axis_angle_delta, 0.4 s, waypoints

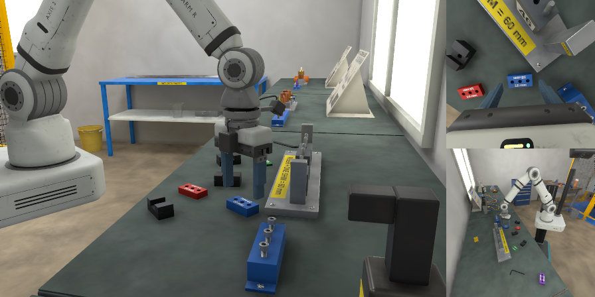R 290 -447 52, 0 0 -100, -2 -100 0, 76. Base. Camera -192 -951 323, 63 73 -27, 75 -66 -2

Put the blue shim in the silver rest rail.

position: -0.1 0.2 -3.2; rotation: -0.38 0.60 0.71 0.7
base: 0.0 0.0 0.0
